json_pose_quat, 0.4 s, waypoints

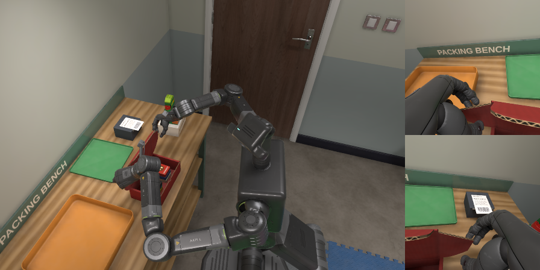R 536 -301 186, 23 29 -93, 79 -62 0, 26, tips 16 26 124, 24 67 125, 6 67 125, -10 40 66, -21 39 60. L 606 -2 184, 15 -36 -92, -93 -37 0, 26, tips 15 -26 124, 24 -67 125, 6 -67 125, -10 -40 66, -21 -39 59. Base. Camera 170 804 1311, 9 -70 -70, -99 -15 2
{"right": {"position": [0.536, -0.301, 0.186], "rotation": [0.080, -0.883, -0.430, -0.168], "gripper": 0.026, "thumb": [0.016, 0.026, 0.124], "index": [0.024, 0.067, 0.125], "middle": [0.006, 0.067, 0.125], "ring": [-0.010, 0.040, 0.066], "little": [-0.021, 0.039, 0.060]}, "left": {"position": [0.606, -0.002, 0.184], "rotation": [0.111, 0.809, -0.552, 0.166], "gripper": 0.026, "thumb": [0.015, -0.026, 0.124], "index": [0.024, -0.067, 0.125], "middle": [0.006, -0.067, 0.125], "ring": [-0.010, -0.040, 0.066], "little": [-0.021, -0.039, 0.059]}, "base": [0.000, 0.000, 0.000]}

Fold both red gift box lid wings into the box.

{"right": {"position": [0.540, -0.298, 0.186], "thumb": [0.015, 0.026, 0.124], "index": [0.024, 0.066, 0.125], "ring": [-0.010, 0.040, 0.065]}, "left": {"position": [0.606, 0.002, 0.184], "rotation": [0.109, 0.812, -0.548, 0.168], "middle": [0.006, -0.066, 0.125], "ring": [-0.009, -0.040, 0.066]}}
